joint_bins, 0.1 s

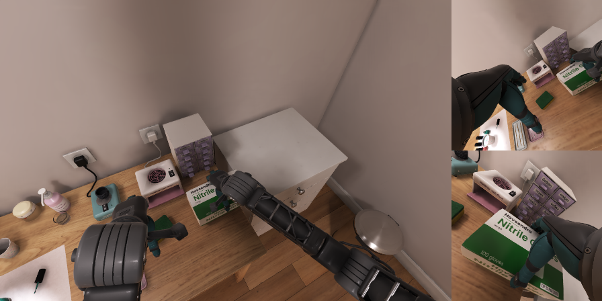R joints 16 22 -27 102 10 -73 29, 560 -178 95, 0 0 -100, 100 3 0, 96, tips 16 -19 119, 21 113 119, 4 112 122, -13 112 118. L joints 23 -4 -32 125 -12 -115 25, 458 44 304, 0 0 -100, -100 0 0, 96, tips 15 12 123, 21 -106 124, 4 -106 125, -13 -107 122. Torso joints 464. Base. Camera 227 -35 793, 56 -29 -78, -46 -89 0

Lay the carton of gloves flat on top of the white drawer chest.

130 133 133 122 137 132 121 255 128 128 128 128 128 128 128 128 128 128 128 128 128 128 128 128 128 128 128 255 128 128 128 128 128 128 128 128 128 128 128 128 128 128 128 128
